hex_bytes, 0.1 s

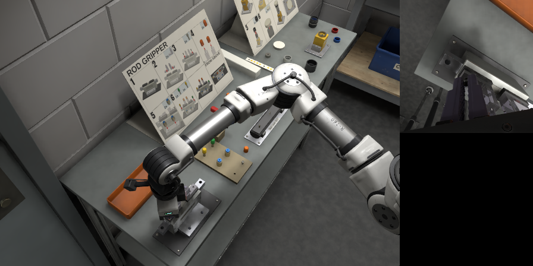R -80 861 412, 1 100 0, -16 1 99, 7. Base. Camera 1854, 0 78 62, 100 0 0

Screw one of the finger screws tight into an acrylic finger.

7FD7FB821800800800FFA800800800
